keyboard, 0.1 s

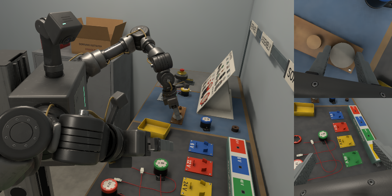R 11 344 456, 53 54 65, 85 -37 -38, 110. L 180 599 1069, 36 93 -1, -3 0 -100, 47. Base. Camera 633, 2 43 90, 100 -4 0

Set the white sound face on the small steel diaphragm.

L> r6 x4
